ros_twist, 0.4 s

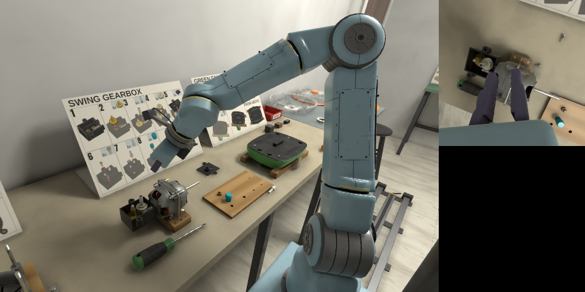R 476 147 163, 45 27 -85, 50 -86 0, 19. Base. Camera 16 458 509, 57 -67 -47, -73 -68 7

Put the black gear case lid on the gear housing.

twist: {linear: {x: 0.028, y: -0.209, z: -0.048}, angular: {x: 0.01, y: -0.09, z: -1.29}}
gripper: {position: 0.019}
cmd_vel: {linear: {x: 0.000, y: 0.001}, angular: {z: 0.000}}
